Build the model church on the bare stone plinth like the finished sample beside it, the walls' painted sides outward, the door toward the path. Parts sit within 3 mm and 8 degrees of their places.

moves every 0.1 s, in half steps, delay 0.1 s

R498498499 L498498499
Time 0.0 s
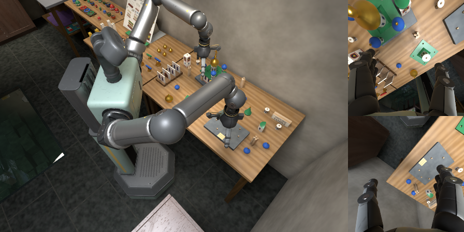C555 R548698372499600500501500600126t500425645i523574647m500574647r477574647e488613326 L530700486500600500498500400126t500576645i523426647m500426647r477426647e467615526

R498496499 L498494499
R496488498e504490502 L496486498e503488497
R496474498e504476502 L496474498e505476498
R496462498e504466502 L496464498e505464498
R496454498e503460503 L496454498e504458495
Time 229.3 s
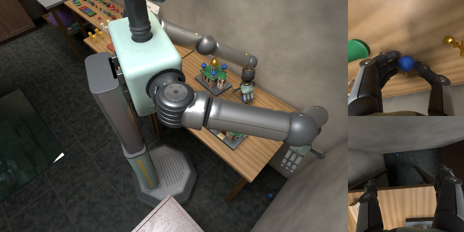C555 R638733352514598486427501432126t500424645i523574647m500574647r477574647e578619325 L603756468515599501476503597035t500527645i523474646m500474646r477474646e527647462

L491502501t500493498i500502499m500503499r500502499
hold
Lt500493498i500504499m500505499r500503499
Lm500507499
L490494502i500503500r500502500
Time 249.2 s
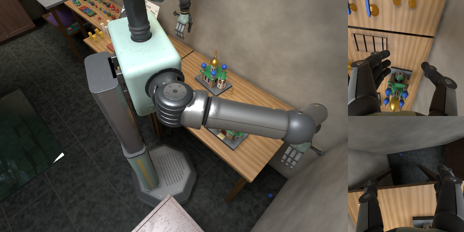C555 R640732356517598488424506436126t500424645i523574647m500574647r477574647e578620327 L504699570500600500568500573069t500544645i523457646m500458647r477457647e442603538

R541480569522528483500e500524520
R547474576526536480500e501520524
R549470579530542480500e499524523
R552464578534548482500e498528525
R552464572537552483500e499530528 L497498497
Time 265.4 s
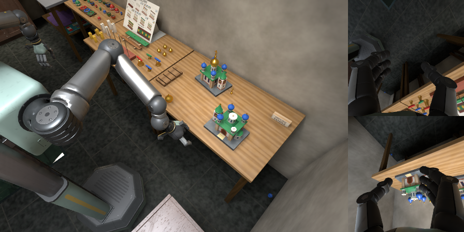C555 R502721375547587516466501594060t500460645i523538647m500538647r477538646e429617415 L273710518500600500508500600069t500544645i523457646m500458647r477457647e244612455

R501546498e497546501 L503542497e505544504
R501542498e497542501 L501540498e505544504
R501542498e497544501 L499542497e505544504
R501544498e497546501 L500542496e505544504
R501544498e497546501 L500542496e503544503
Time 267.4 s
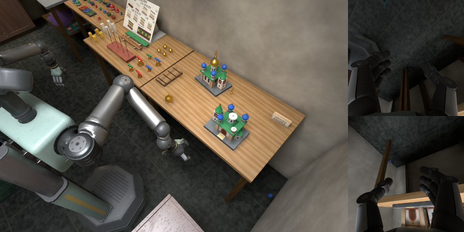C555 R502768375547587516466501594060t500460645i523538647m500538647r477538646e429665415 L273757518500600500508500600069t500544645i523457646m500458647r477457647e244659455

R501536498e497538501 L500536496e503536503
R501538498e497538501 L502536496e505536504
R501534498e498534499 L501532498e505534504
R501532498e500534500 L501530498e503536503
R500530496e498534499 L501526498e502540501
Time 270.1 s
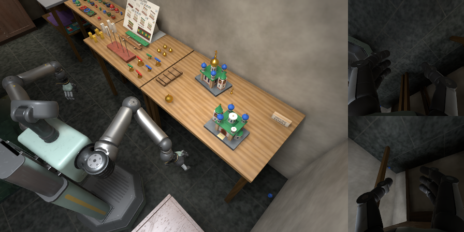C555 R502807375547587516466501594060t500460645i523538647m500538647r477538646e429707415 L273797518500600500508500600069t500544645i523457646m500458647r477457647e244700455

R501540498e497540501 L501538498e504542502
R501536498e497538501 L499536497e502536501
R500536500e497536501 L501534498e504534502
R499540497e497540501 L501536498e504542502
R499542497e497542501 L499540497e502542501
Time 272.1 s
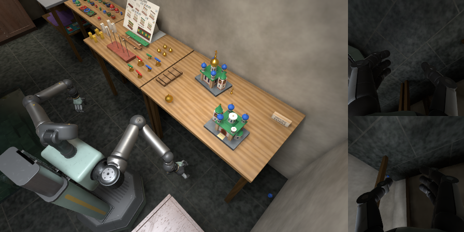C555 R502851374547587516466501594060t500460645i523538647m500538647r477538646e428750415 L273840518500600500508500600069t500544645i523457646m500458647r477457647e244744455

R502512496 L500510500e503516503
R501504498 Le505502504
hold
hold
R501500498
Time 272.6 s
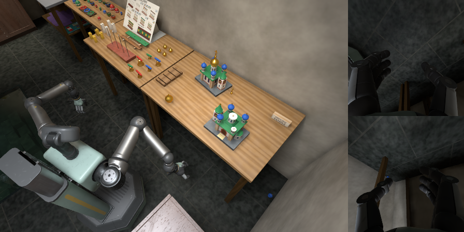C555 R502854375547587516466501594060t500460645i523538647m500538647r477538646e428753415 L273844518500600500508500600069t500544645i523457646m500458647r477457647e244748455

hold
R501502498
R501506498 L501504498
R501514498e497516501 L501512498e502516501
R501524498e497526501 L501522498e502526501
R500532500e497532501 L499530497e502534501
R500538500e497538501 L501534498e502536501
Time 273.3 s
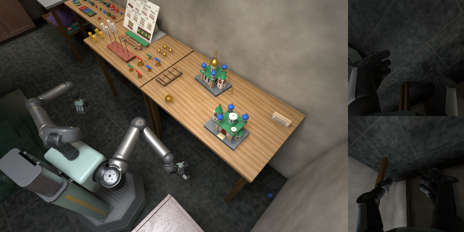C555 R502857374547587516466501594060t500460645i523538647m500538647r477538646e429756415 L273846518500600500508500600069t500544645i523457646m500458647r477457647e244751455

R499546497e497546501 L501542498e504542502
R501550498e500550500 L500548500e505544504
R501552498e500550500 L500550500e505546504
R501546498e497546501 L501544498e506544502
R500538500e497542501 L501538498e502540501
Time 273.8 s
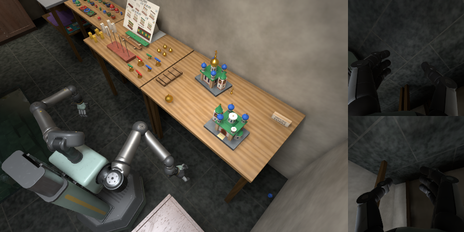C555 R502869375547587516466501594060t500460645i523538647m500538647r477538646e429768415 L273858518500600500508500600069t500544645i523457646m500458647r477457647e244762456

R500540500e497542501 L501538498e502542501
R500542500e498542499 L501538498e502542501
R501546498e500546500 L499544497e503544503
R501540498e500540500 L498538499e503540503
R500534500e497534501 L498532499e502534501
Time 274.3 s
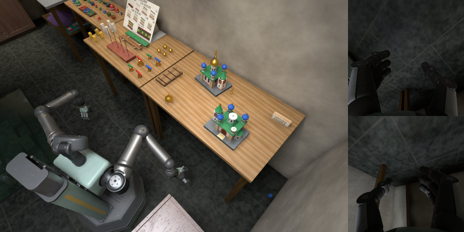C555 R502882374547587516466501594060t500460645i523538647m500538647r477538646e429780415 L273871518500600500508500600069t500544645i523457646m500458647r477457647e244774456

R500532500e497534501 L501528498e504532502
R499540497e497542501 L501538498e504540502
R501536498e500538500 L502536501e503540503
R500534500e500536500 L501534498e503536503
R500540500e498540499 L501536498e502538501
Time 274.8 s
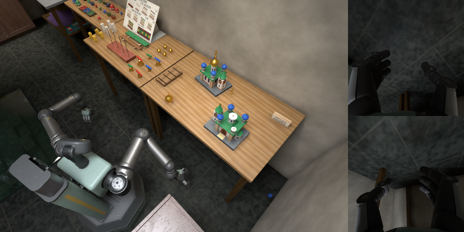C555 R502892374547587516466501594060t500460645i523538647m500538647r477538646e429790415 L273882518500600500508500600069t500544645i523457646m500458647r477457647e244784456

R500546500e497546501 L501542498e502544501
R500540500e497542501 L498540499e502544501
R501542498e500544500 L498542499e502544501
R501544498e500546500 L501542498e502544501
R501546498e500548500 L501542498e503546503
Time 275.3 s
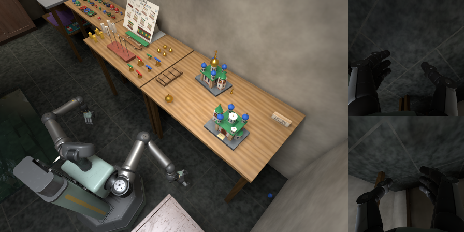C555 R502903375547587516466501594060t500460645i523538647m500538647r477538646e428801415 L273893518500600500508500600069t500544645i523457646m500458647r477457647e244795455

R500542500e497542501 L500538500e502542501
R500542500e497542501 L500540500e502542501
R500540500e498542499 L502538501e503540503
R501538498e500540500 L501536498e502538501
R500540500e500542500 L501538498e502540501
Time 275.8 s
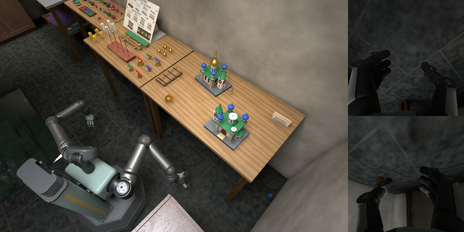C555 R502915374547587516466501594060t500460645i523538647m500538647r477538646e428813415 L273905518500600500508500600069t500544645i523457646m500458647r477457647e244807456

R500542500e498542499 L500538500e502544501
R500536500e498538499 L500534500e500544500
R499530497e500534500 L498528499e500540500
R501520498 L500520500e498530499
R500514500 L501510498
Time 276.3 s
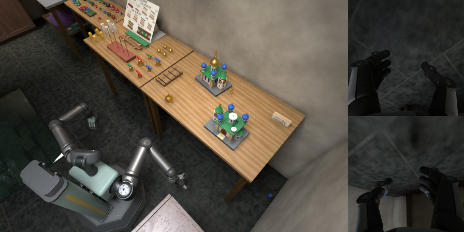C555 R502925374547587516466501594060t500460645i523538647m500538647r477538646e428824415 L273915518500600500508500600069t500544645i523457646m500458647r477457647e244818455

R500506500 L501504498
hold
hold
hold
B501499500
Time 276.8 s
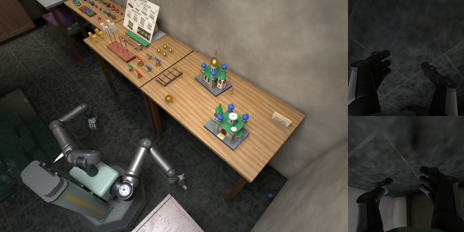C555 R502927375547587516466501594060t500460645i523538647m500538647r477538646e428825415 L273917518500600500508500600069t500544645i523457646m500458647r477457647e244820455

B504497501
B509492502
B515487503
B522481504
B528477506
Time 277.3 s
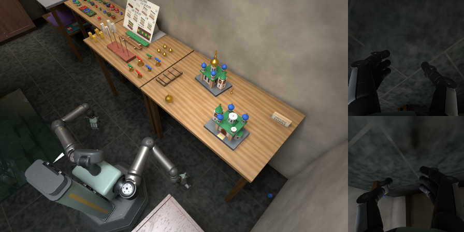C555 R508927378547587516465501594060t500460645i523538647m500538647r477538646e433825417 L278916519500600500508500600069t500544645i523457646m500458647r477457647e248820456

B533472507
B537469508
B541465509
B545462510
B548459510
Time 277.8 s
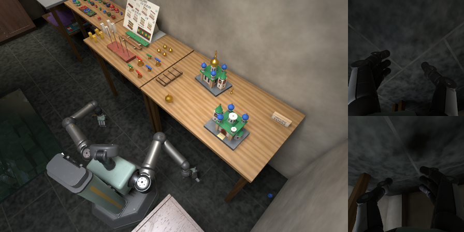C555 R528927390546587517463501593060t500460645i523538647m500538647r477538646e453825428 L295917525500600500505500600069t500544645i523457646m500458647r477457647e268820462

B551457511
B552456511
B554455512
B555454512
B554454512
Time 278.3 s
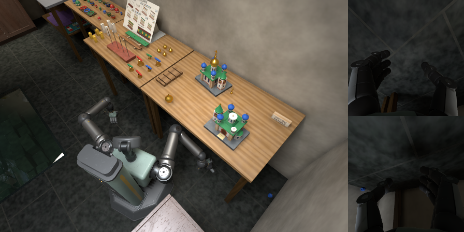C555 R564927412545587519458501591060t500460645i523538647m500538647r477538646e484825445 L324917537500600500500500600069t500544645i523457646m500458647r477457647e297820471

B553455511
B550458510
B548460510
B545462510
B542464509
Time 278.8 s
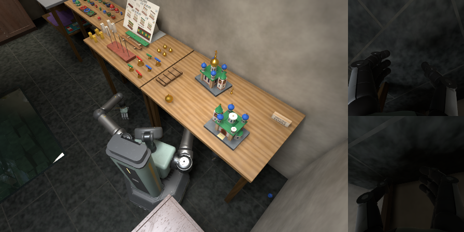C555 R592927432544587521455501589060t500460645i523538647m500538647r477538646e514825463 L348917547500600500497500600069t500544645i523457646m500458647r477457647e326820482

B538468508
B532473507
B527477506
B521482505
B515487503
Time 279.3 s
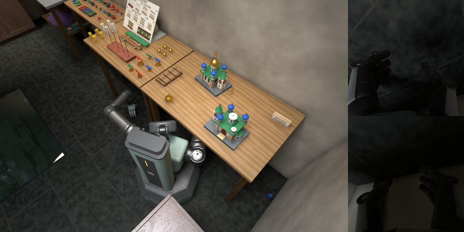C555 R615927449544587522452501588060t500460645i523538647m500538647r477538646e535825477 L368917556500600500494500600069t500544645i523457646m500458647r477457647e346820490

B509492502
B498503499
B495505499
B494506499
hold
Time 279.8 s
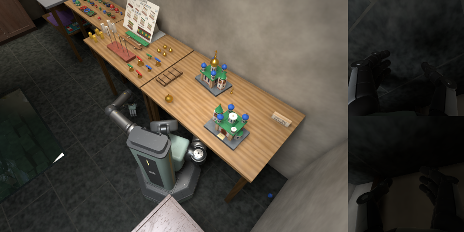C555 R615927449544587522452501588060t500460645i523538647m500538647r477538646e537825478 L367917557500600500494500600069t500544645i523457646m500458647r477457647e348820491

R500502500
hold
hold
hold
hold
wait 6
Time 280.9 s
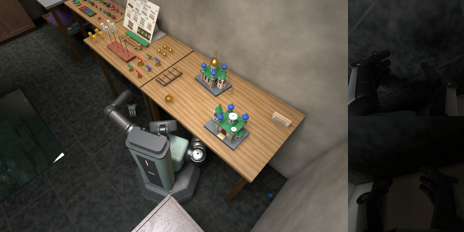C555 R614927449544587522452501588060t500460645i523538647m500538647r477538646e535825478 L367917556500600500494500600069t500544645i523457646m500458647r477457647e347820490

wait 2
R508500486
R517502470500502500500
R531504446501506498500
R542504424501508498500
R549504412503508499500
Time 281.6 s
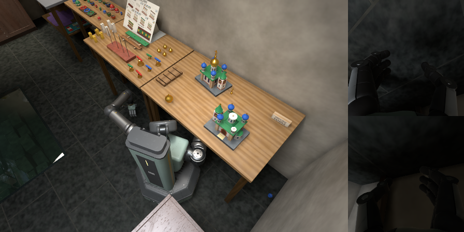C555 R619928440545587521455502589060t500460645i523538647m500538647r477538646e543827477 L367917556500600500494500600069t500544645i523457646m500458647r477457647e347820490

R553506405503510499500
R553506403501512498500
R553504403501514498500
R554504406502514496500
R553506405502514496500
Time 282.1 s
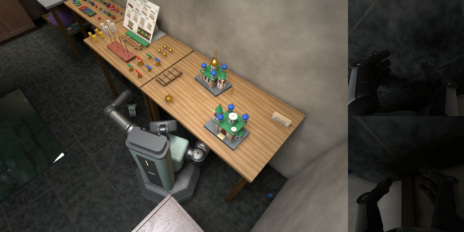C555 R634929415549586517465501594060t500460645i523538647m500538647r477538646e570833465 L367917556500600500493500600069t500544645i523457646m500458647r477457647e347820490

R553506405502514496500
R553504403501514498500
R553504403501514498500
R553506403502514496500
R553506403502514496500
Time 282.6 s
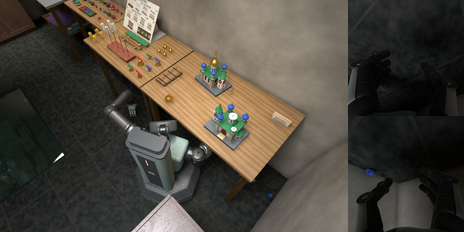C555 R649931389553584512478501597060t500460645i523538647m500538647r477538646e590838447 L367916556500600500494500600069t500544645i523457646m500458647r477457647e347820490

R553506405502514496500
R553504405501514498500
R553504405501512498500e535516421
R547504413501508498500e529516425
R539504427501506498500e522510436
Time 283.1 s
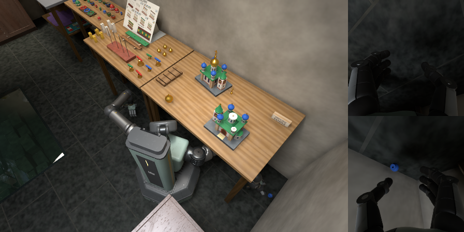C555 R663932365555583507489500599060t500460645i523538647m500538647r477538646e602842426 L367916556500600500494500600069t500544645i523457646m500458647r477457647e347820491

R528502449499506497500
R518500468
R511500483
R506500492
R502500496
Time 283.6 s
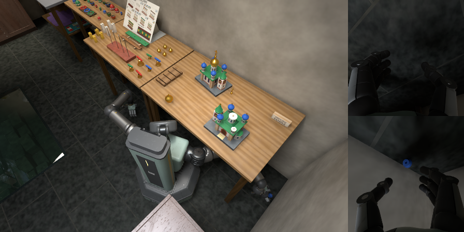C555 R670933353557582504492500600060t500460645i523538647m500538647r477538646e606844414 L367916556500600500493500600069t500544645i523457646m500458647r477457647e347820491

hold
R500498500
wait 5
R498500504
hold
hold
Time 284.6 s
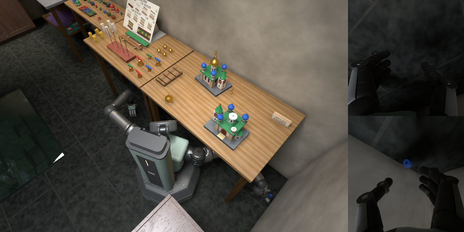C555 R670933352557582504492500600060t500460645i523538647m500538647r477538646e606844414 L367916556500600500494500600069t500544645i523457646m500458647r477457647e347820491

hold
R506506502501502503500t500502500i500499500m500499500r500499500
R515518506502504505500t500506499i500497500m500497500r500497500
R528538510505506513500t500502500i500499500m500499500r500499500
R540552512507508520500t500499500
